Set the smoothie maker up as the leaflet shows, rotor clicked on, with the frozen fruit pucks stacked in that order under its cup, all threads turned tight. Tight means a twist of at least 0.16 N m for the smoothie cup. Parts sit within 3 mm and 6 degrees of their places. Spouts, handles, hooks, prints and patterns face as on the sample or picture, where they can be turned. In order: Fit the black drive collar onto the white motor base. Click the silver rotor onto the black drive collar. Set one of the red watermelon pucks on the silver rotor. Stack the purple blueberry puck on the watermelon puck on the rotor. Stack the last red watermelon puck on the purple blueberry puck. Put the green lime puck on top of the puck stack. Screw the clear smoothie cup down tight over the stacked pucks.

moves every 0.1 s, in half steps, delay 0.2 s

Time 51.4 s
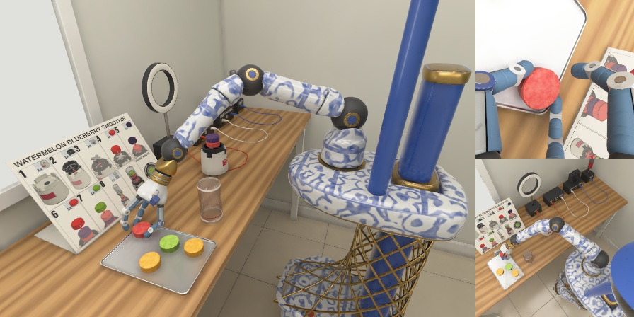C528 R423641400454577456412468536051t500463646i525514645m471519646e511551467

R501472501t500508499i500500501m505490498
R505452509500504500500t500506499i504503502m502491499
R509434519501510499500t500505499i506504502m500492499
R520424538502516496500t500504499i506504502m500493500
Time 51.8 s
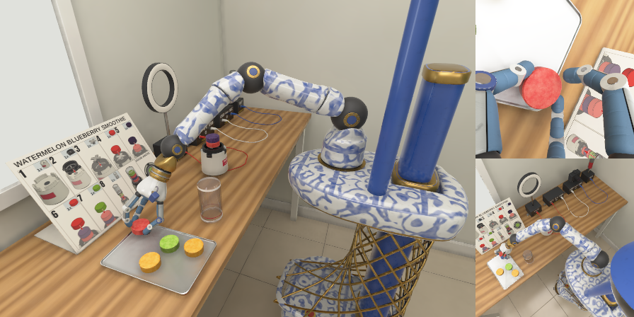C528 R423636400454577456412468536045t500463647i518510643m474520646e511549467

R528422555503520495500i505503502m500495500
R535428573503520495500t500503499i504502501
R541436579502520496500m502497499
R543446585502522496500t500502500i502501500
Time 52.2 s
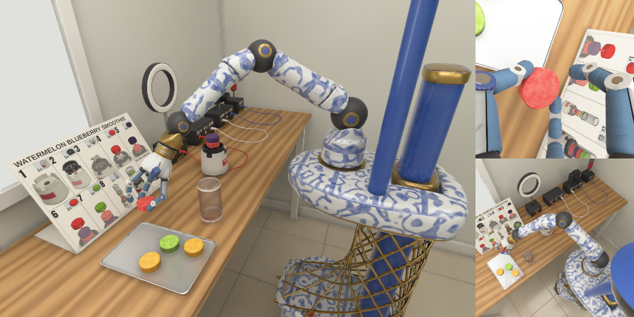C528 R429618412450579464418470548052t500463647i525515646m470519647e523529469

R543452587502522496500
R544456592503522497500t500504499i498499499m506495498
R546460593503522497500t500505499i497498499m507494498
R547464592503522497500e567458524
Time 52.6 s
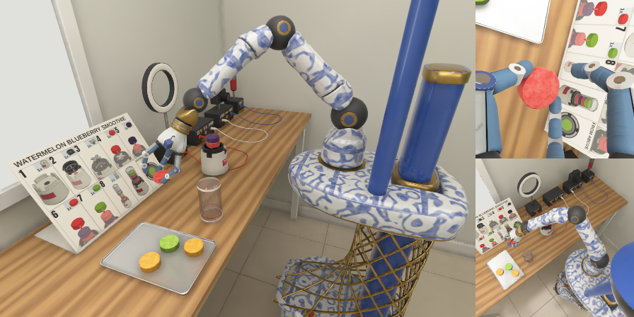C528 R437608428447580472425471559054t500462647i527516646m470518647e533518473

R547466592501522499500m505494499e565464522
R547468592501522499500i500500501m503495499
R547470592501522499500t500504499i502501501m502496499
R547474595500522500500m501496499
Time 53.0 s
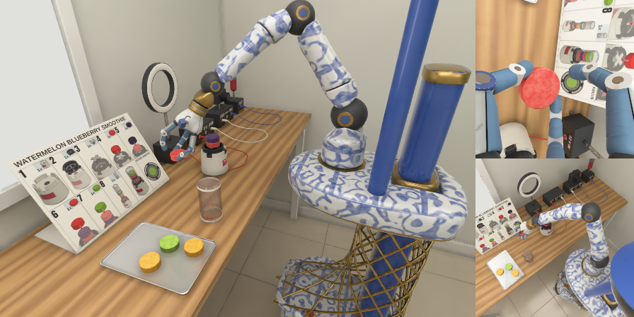C528 R447600449443581482435470570051t500462647i524514645m471519647e548508477

R548476596501522501500t500503499i502501500m501497499
R548478596501522501500i502501500
R548482593500524503500t500502500
R547488592500526503500t500504500i498499500m506494499
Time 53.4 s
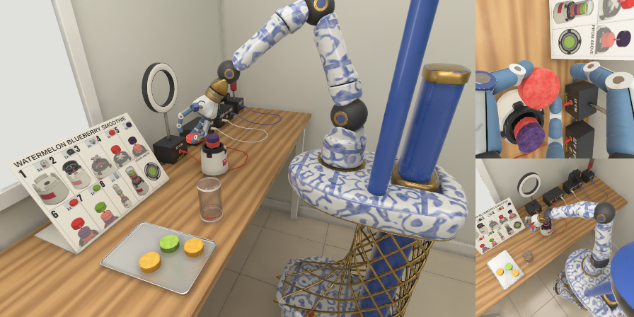C528 R458595470440580492448469580053t500463646i526515646m470519647e562501479

R546494588500524503500t500507499i493496498m510492497
R536508570500522506500t500508498m510492497
R525520550500520506500t500507498i497499499m505494498
R514524525500512503500t500505499i502501501m502494499
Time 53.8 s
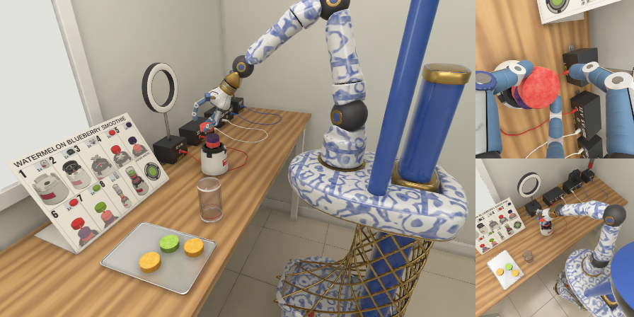C528 R467593490438578503465468588049t500462647i523513645m472519646e573498479

R505522506t500504499i504502501m501495499
R501514501500502500500t500503499i504502501m501495499
Ri504502501m501496500
Rt500503500
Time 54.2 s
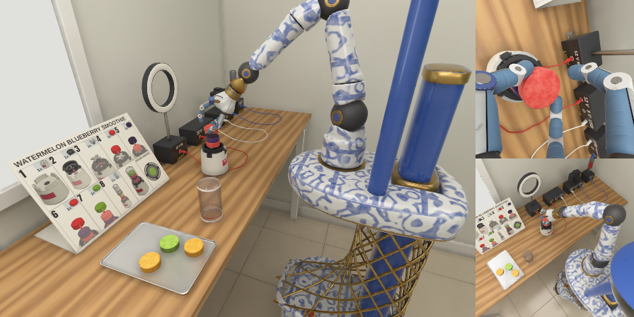C528 R470598495436577507472468591050t500463647i524514645m471519646e573498479

Rt500502500m501497500
R499500499501500499500
R499510499502500496500i501501500
R500518500502500493500
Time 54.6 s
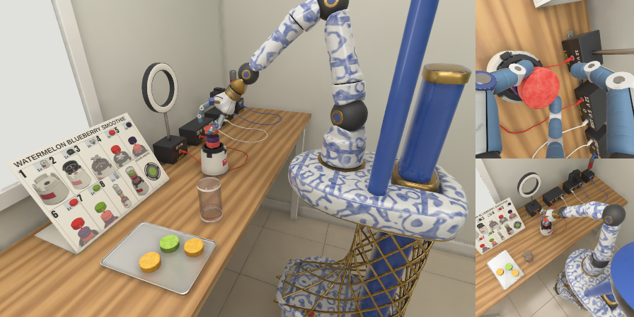C528 R470598495436577508473468591054t500462647i527515646m470519647e572498479

R501518501m502498499
R500512500
R500506500i501500500
R500502500
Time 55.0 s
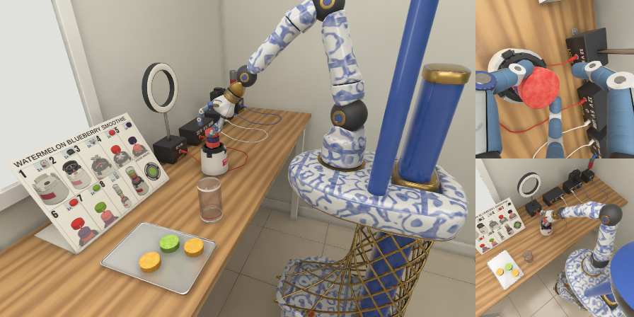C528 R470602495439579509472468590054t500462647i527516646m470519647e569499478

Ri499500500m503497499
Rt500503499i498499500m505496499
Rm504496499
R500500500500498500500t500501500i501500500m501499500
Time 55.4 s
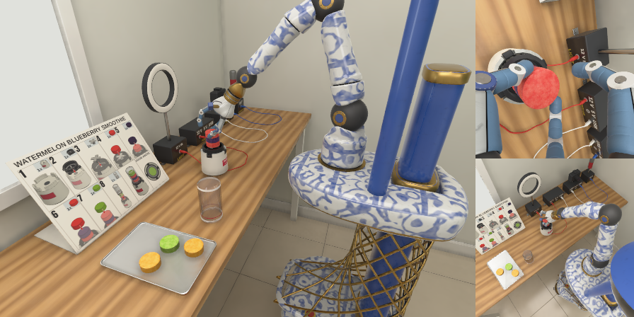C528 R470602495439579509472468590054t500462647i527516646m470519647e568499478

R500500500500496500500t500499500i502501500m499500500
Rt500499500i503501500m498501500
Rt500498500i503502500m497501500
R500498500t500497500i503502500m497501500
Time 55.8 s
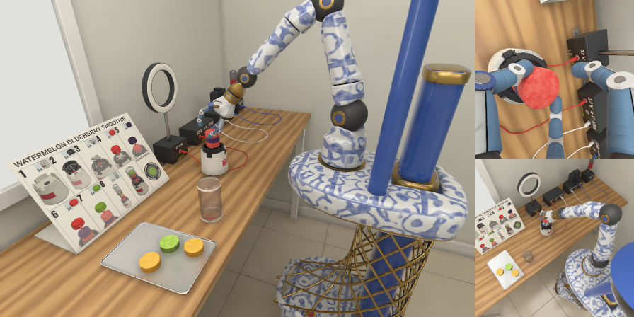C528 R470602495439579508470468590055t500461647i528516646m470519647e569499479

R501494501t500494500i507504500m494503500
R504482499501498499500t500490500i512507501m490505500
R503474497500496497500t500486500i515509501m487507500
R488468489503484492500t500484500i516510500m485508500
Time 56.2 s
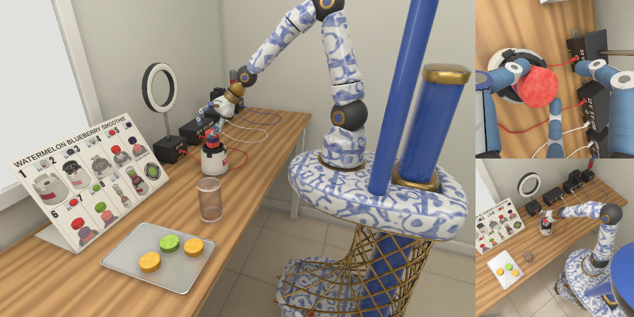C528 R470601495439579508469468590070t500455647i535520646m464522647e570499479

R469470477506472486500t500487500i514508500m487507500e490508525
R443478457507462483500
R424488442507456481500
R414498424505450479500
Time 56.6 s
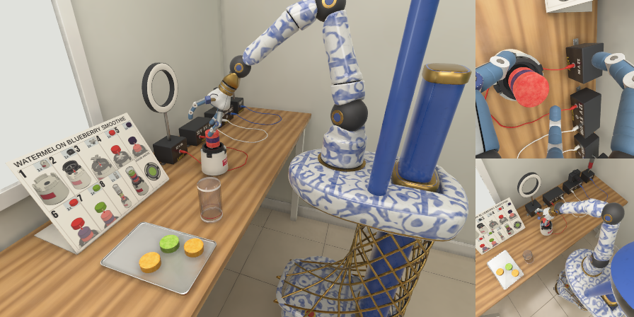C528 R466595491444583502454468583104t500439647i551530647m449530647e571499481

R412506410502446482500
R419514400501444486500
R430520394499444487500
R443526390496444490500
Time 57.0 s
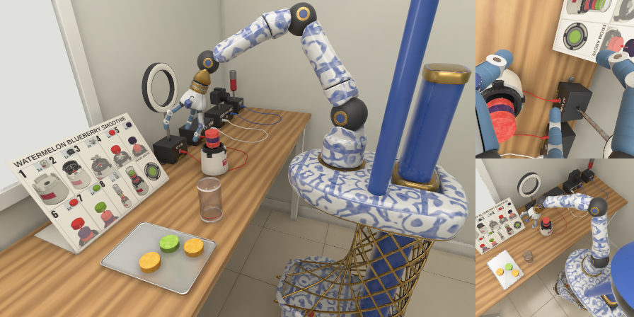C528 R448595473460591486422475557109t500437647i554531647m447531647e553509490

R454530385495442491500
R469534383493444495500e420582480
R480536381489444497500e431580473
R493538383486446499500e441572467
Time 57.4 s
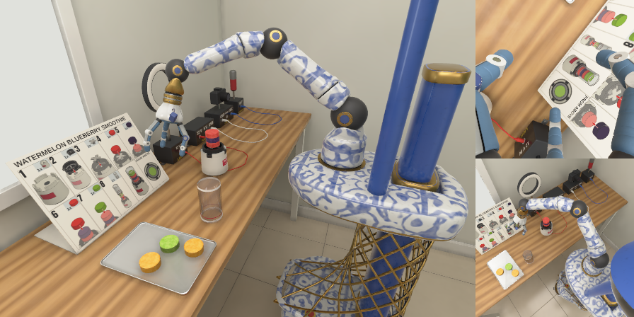C528 R436603444480593468402483513109t500437647i554531647m447531647e526531488

R505542383484448501500
R517544383481450503500
R526546388481452506500
R534546397481456506500
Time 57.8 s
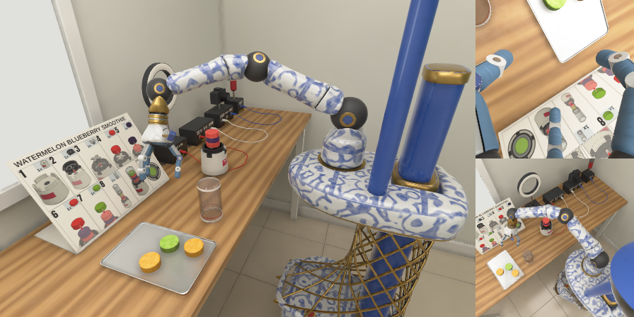C528 R438612418496588453405483475109t500437647i554531647m447531647e515546479

R536544409481460506500
R534540427481466506500
R527534446486472505500
R516524467490480504500
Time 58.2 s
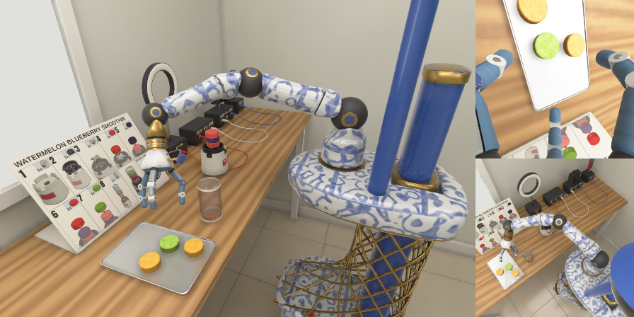C528 R445620399507582443416475453109t500437647i554531647m447531647e511554475

R508516482491488502500
R505508493
hold
hold
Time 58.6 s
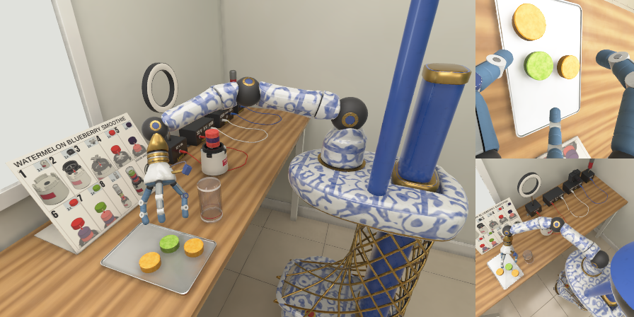C528 R448625393513578438423469444109t500437647i554531647m447531647e509561473

R500506492t500504500i499499500m501499500
R502518482t500510500i494496500m506496500
R506534471t500512500i491495500m509494500
R506544465i491495500m509494500
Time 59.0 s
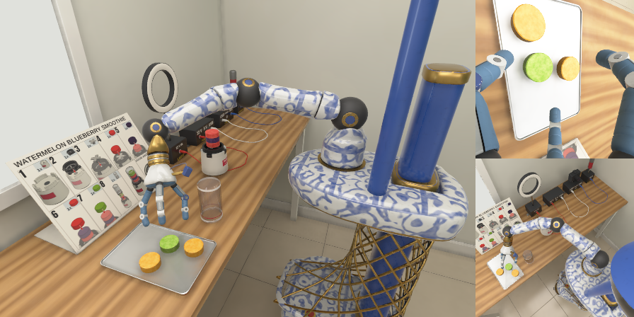C528 R448626391513577438423469444107t500440647i553531647m447531647e508562472

R504546472t500505500i490495500m509494500
R502544485t500503500i490494500m510494500e495530491
R502534493t500504500i490494500m510494500e497524497
R500524497t500507500i490494500m510495500e499516499
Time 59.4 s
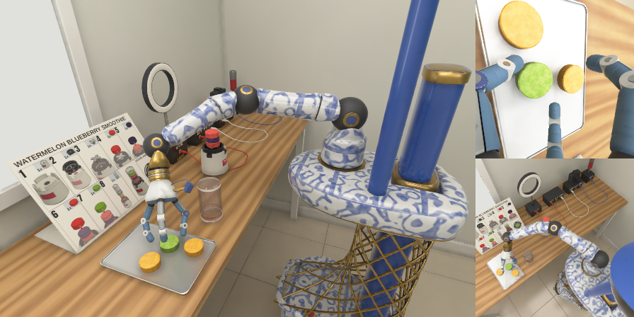C528 R449637385513577438423469444079t500451647i540523647m460523647e507569468

R501512499t500512500i495497500m505497500
Rt500504499i498499499m502499499
Rt500504499i493496498m507496498
Rt500507498i487493496m513492496
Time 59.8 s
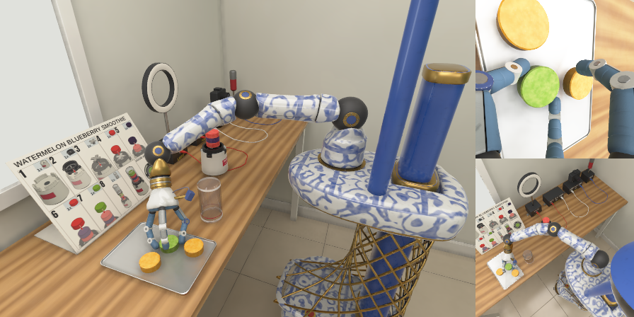C528 R450640384513577438423469444061t500460647i532519647m468519647e506571468

Rt500512497i484491495m517490495
Rm513491496
R500496500t500513497i493496498m510489496
R500486500t500510499i499499501m505488498
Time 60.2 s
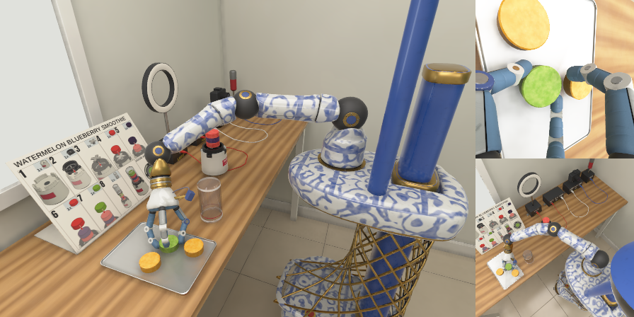C528 R450640384513578438423469444046t500461646i519511643m475519645e506571468

R500472503t500507499i504502502m501489499
R502452509504508499500t500505499i506503503m500490499
R505434514509516498500t500504499i506504502m501492499
R508420530510520496500t500503499i505503502m502494499
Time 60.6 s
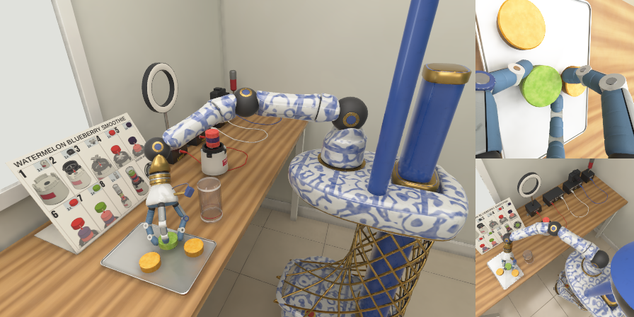C528 R449636385513578438423469445045t500461647i518510643m474518647e507569468

R510412547510524496500i504503501m502496499
R512412562511528498500t500503499i504502501
R513416569511530498500t500503500e548412545
R517422576510532496500t500506499i498499499m505494498e554418543
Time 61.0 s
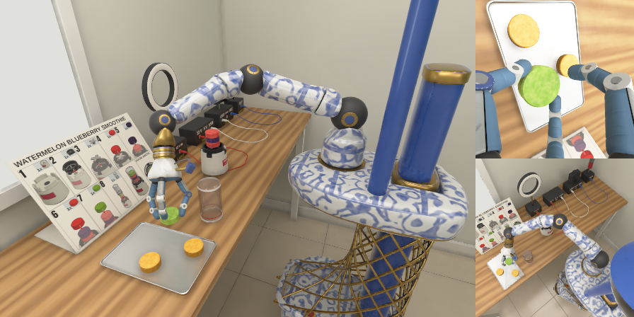C528 R451616395502583444412475459052t500460646i524514645m471517647e514546477

R517426582510532496500t500509498i494496498m509492497e561420539
R518432586511532498500t500511497i492495497m510491496e566424532
R519438588510534499500t500508499i495497499m509491497e572428530
R519444590507536499500t500506499i501500501m505491498
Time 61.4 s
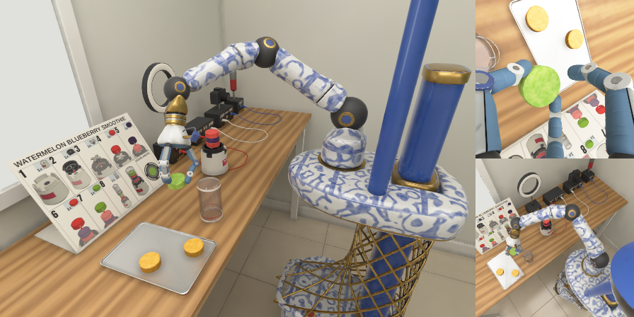C528 R455600413490587452404479480047t500461646i520512644m473518647e528528486

R520448595506536500500t500504500i504503502m503492499
R520454597506536500500t500504500i505503502m501494499
R520460597504536502500t500503499i504503501m502495499
R521466599503536503500t500503499i504502501m502497499
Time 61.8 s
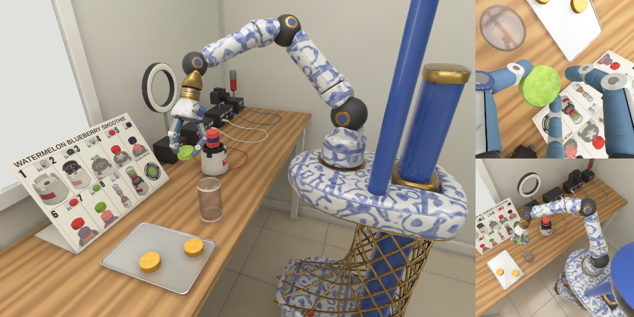C528 R459589433478589460403478506050t500460647i522513645m472517647e545514490

R521472599502536506500m502497499
R520480597502536506500e567470500
R520486595500536506500t500505499i499500499m504496498
R520492595498536507500t500506499i497498499m506494498
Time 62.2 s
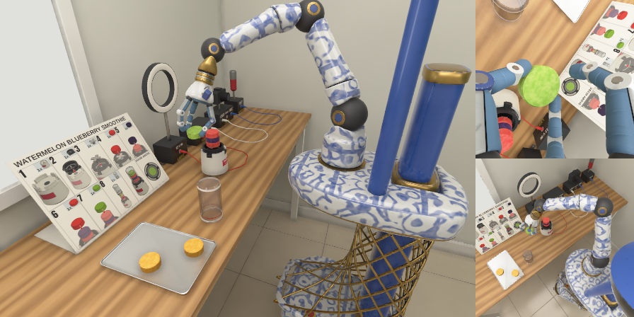C528 R462583453465589469408475530053t500460647i525514646m471517647e558507491

R520496595498536507500t500507499i496498499m507494498
R519504590497536508500t500508498i495497498m508492497
R518512586495536510500t500506499i498499499m506493498
R518520580494536511500t500505499i501501500m503493498
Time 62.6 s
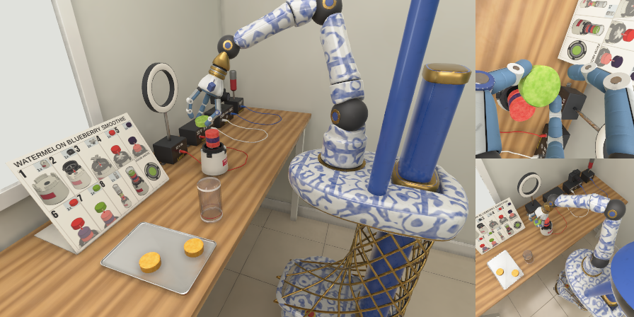C528 R466582476452585479423470557049t500461647i522512645m473517647e573501489

R517526570492534512500t500503500i503502502m502494499
R514532555494530511500i504502501m502495499
R509536537494526511500t500503499i503502501m502496499
R505532517495516507500t500503499i503502500m502497499
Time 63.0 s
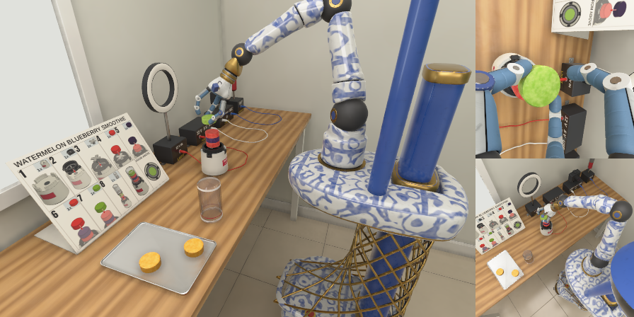C528 R469587492441580488443469576051t500460647i523513645m472517647e579501490

R501524504i502501501
R500514500t500506499i498499500m505495499
Rt500509498i493496498m509492497
Rt500512497i490494496m513490495
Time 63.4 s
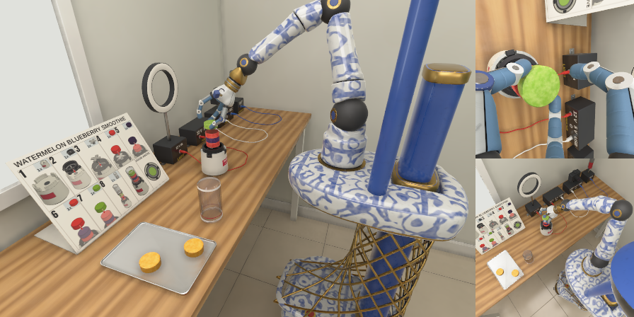C528 R470593495437578491450469580053t500460647i526515646m471517647e578502492

Rt500509498i494497498m510491496
Rt500505499i502501501m504492498
R501502501500502497500t500504499i506503502m501492499
R503506503t500503499i506503502m500494499
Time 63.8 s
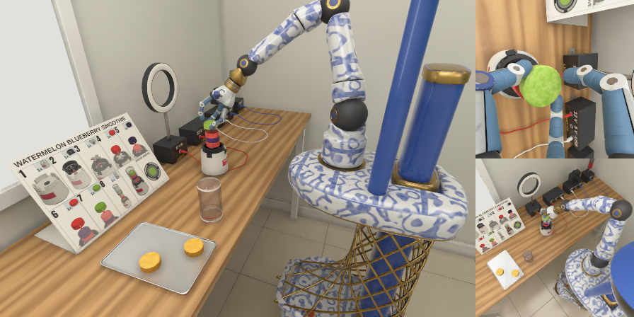C528 R470593495438578491449469580045t500461646i518511644m474518646e578502492

R503512503i505503501m501495499
R503514500t500503500i503502501m502496499
R500514500t500507499i498499499m506494498
R500512500t500510498i493496497m511491496
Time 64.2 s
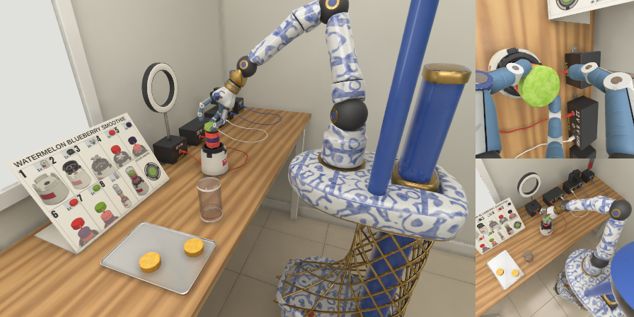C528 R470595495438578492450469581052t500460646i524514645m471517647e577502492

Rt500512498i491495497m512490496
Rt500509498i496497499m509490496
R500500500t500506499i501501501m505490498
Rt500504499i505503502m502491498
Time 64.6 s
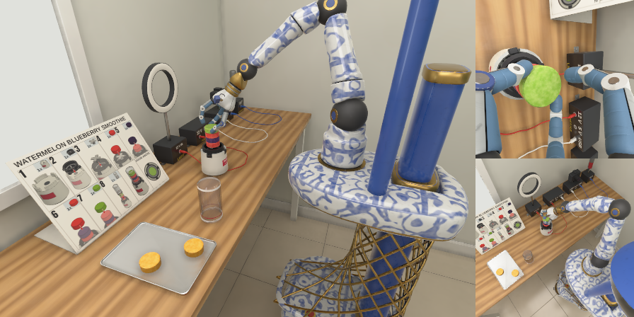C528 R470597495438578492450469581045t500462646i518510643m474518646e576502493

Rt500503499i504502501m502495499
R500500500500496500500t500501500i499499500m501499500
Rt500501500i497498499m501501500
R500500500500498500500t500499500i498499499m500501500
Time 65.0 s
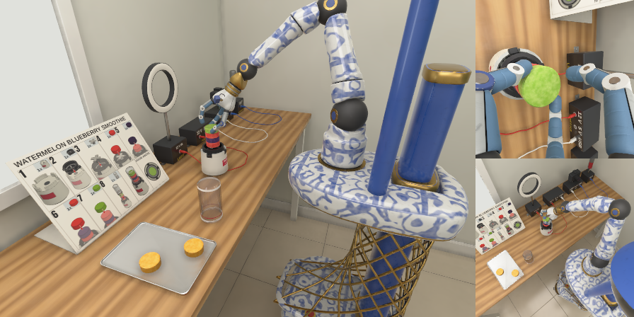C528 R470597495439578491449469581049t500461646i521512644m472518647e576502493

Rt500498500i500500499m499501499
R500498500t500497500i502501500
R501494501t500494500i507504501m494503500
R504482502500498500500t500490500i518511502m489505500
R506472498501496499500t500486500i523513503m485507500
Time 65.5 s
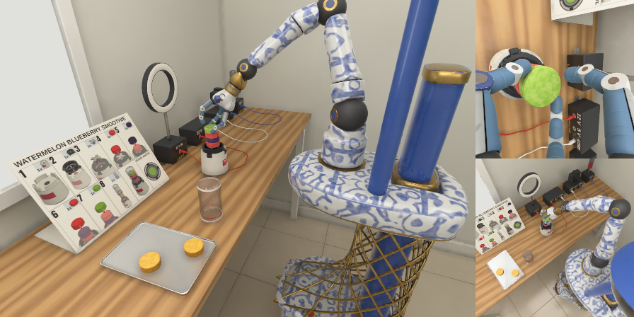C528 R470597495439578490448469580051t500458647i520511643m471520646e577503494

R510466481509490492500t500484500i524514502m483507500e512486471
R509464459516480485500t500483500i521512501m483508500e503482452
R508472431521472481500t500485500i517510500m485507500e491480439
R507486403524466479500t500492500e480484438
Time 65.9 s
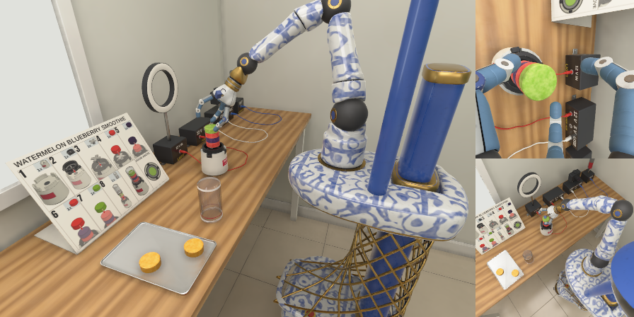C528 R472592493441580490444468577087t500444647i541524647m457526647e579501491

R505498386524462476500t500499500e469490453
R503506380523462474500t500502500e459500472
R501514378520462474500
R500520377517462477500
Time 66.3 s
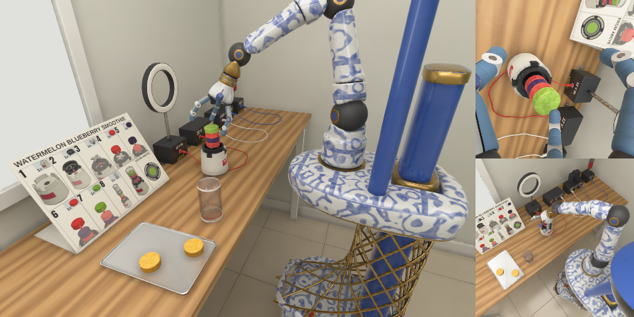C528 R474589474456590493423467554119t500431647i558533647m442533647e575498479

R500526377516460475500
R500530377513458475500
R500534385510460475500
R500536398508462476500
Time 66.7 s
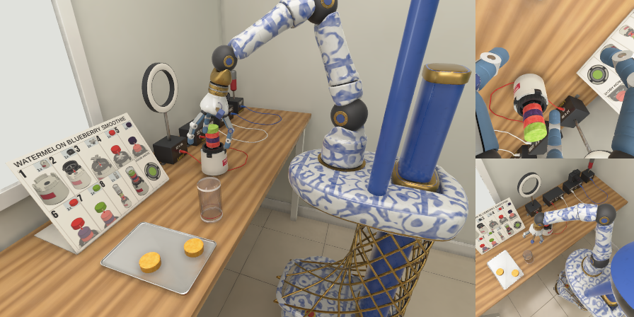C528 R475593447476597497406477524119t500433647i558534647m442533647e561501477

R500538419507466481500
R500536443504472483500
R499530469501482489500
R499522487500490494500
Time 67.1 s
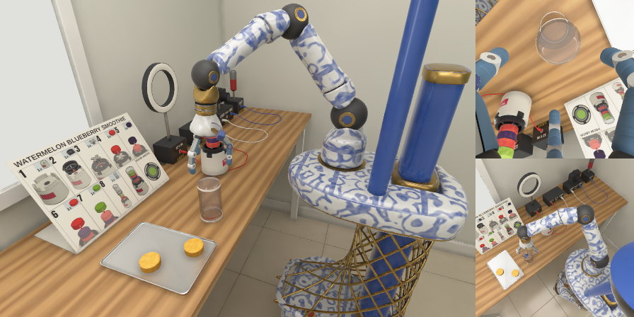C528 R476602423496600500400496492119t500433647i558534647m442533647e537514471

R500510494500494497500e488512505
hold
hold
hold
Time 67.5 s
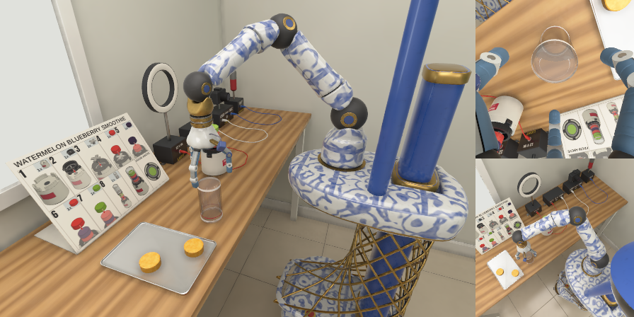C528 R476606420500600501401500485119t500433647i558534647m442533647e534517471

R501512501t500503500i498499500m502499500
R501528499t500509500i493496500m507496500
R502544496t500512500i490494500m510494500
R503556497i490494500m510494500
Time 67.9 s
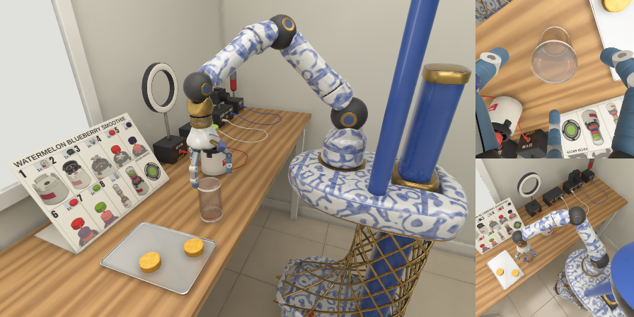C528 R476608420500600501401500485116t500434647i557533647m443533647e533518471

R501554499t500506500i490494500m510494500
R500542500t500504500i490494500m510494500
R501532501t500504500i490494500m510494500
R503522500t500506500i490494500m511494500
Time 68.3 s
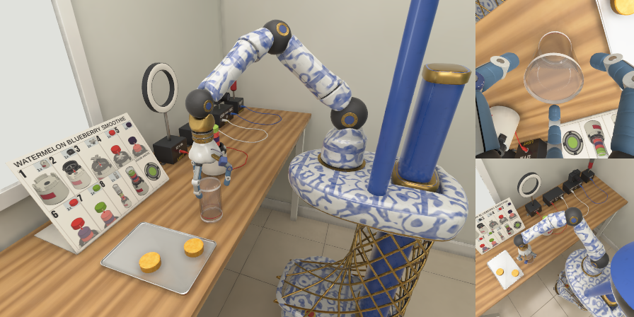C528 R476618420501600501401501485092t500445647i546527647m454526647e530521470

R500512500t500508500i490494500m511494500
Rt500511500i495498500m505498500
Rt500512500i501501500m500501500
Rt500505500i498500500m502499500
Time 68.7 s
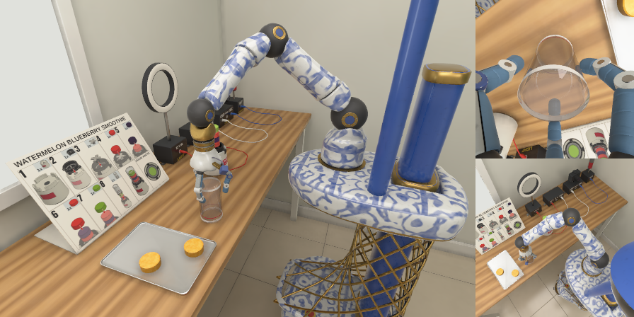C528 R476624420500600500401500485071t500452647i536520647m465520647e528523470

Rt500510497i481489494m519489494
Rt500522492i466480485m534480484
Rt500532487i458475476m542475475
Ri459477478m541477477
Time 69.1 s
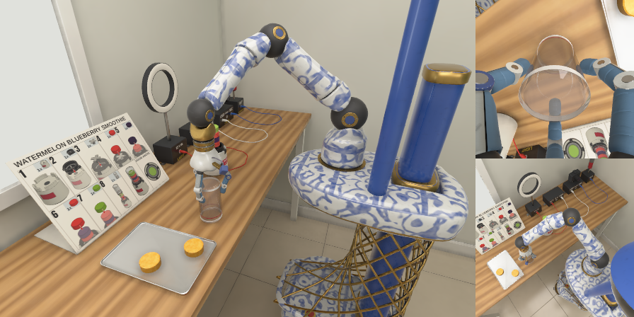C528 R476624420500600500401500485066t500458647i535521647m466520647e528522470

hold
R500486500t500531489
R500472500
R501452501500498500500e516484509
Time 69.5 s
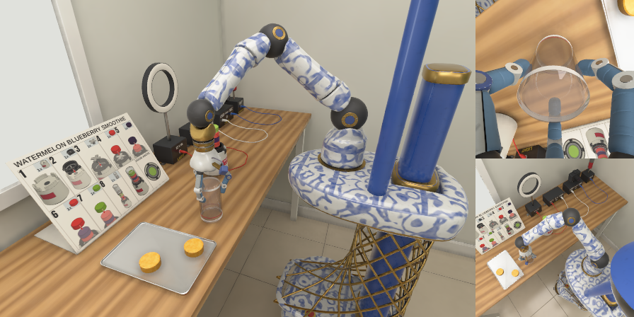C528 R476623420500600500401500485063t500459646i534519646m467519646e528523470

R500432506500494500500e523480514
R499416517500490500500
R500406527500486500500
R499406541499482499500
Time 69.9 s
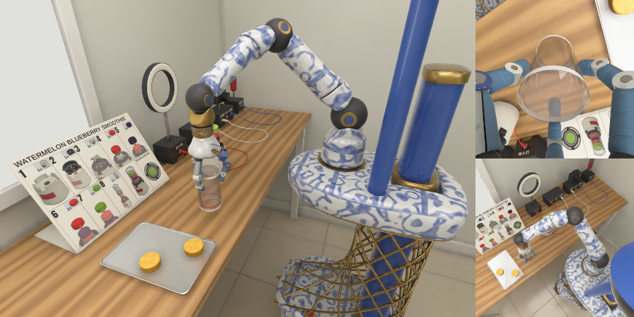C528 R476611421500600500402500482063t500459646i534519646m467519646e531519471

R498412552499480499500
R496418562501476499500
R496424571501476499500e531486532
R497432581501474499500e529492539
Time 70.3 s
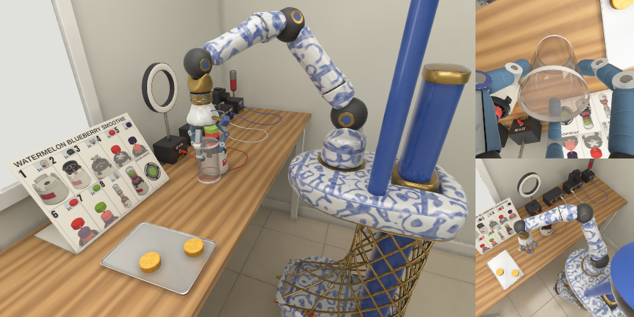C528 R476591431500600500405500468063t500459646i534519646m467519646e541512476

R496442586500474500500
R495446590500472500500
R496452592501472499500i459478478m541477477
R496458595501472499500
